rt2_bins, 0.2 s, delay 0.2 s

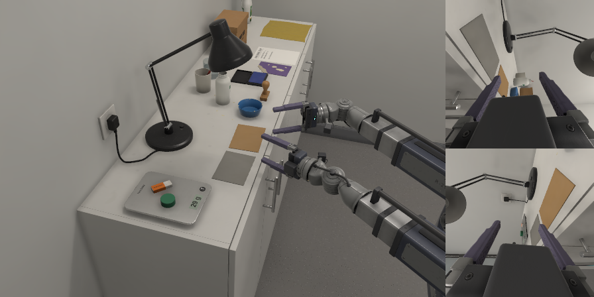R 648 -394 942, 88 46 -7, -6 -3 -100, 80. L 649 -231 942, 90 -43 -7, 7 -2 100, 80. Camera 478 756 1725, 24 -75 -62, -95 -30 0

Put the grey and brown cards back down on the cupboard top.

1 128 128 128 128 128 128 1 128 128 128 128 128 128 0
